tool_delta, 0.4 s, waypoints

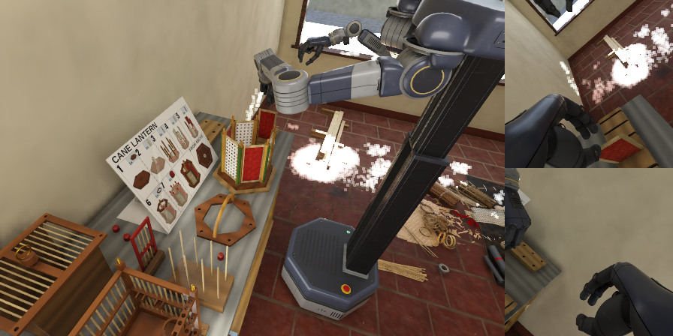R 282 399 1263, -36 93 4, -93 -36 9, 19, tips 15 30 124, 24 64 126, 7 64 125, -10 40 66, -22 39 59. L 121 515 1045, 0 100 0, -29 1 -96, 14, tips 15 -32 124, 24 -61 125, 6 -61 125, -10 -40 66, -22 -39 59. Base. Camera 735, 6 65 76, 100 -9 0

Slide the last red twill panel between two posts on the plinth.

R500500500500500500501t500500500i500500500m500500500r500500499l500500500 L500500538500500500492t500496500i500506500m500506500r500500500l500500500 B500500500
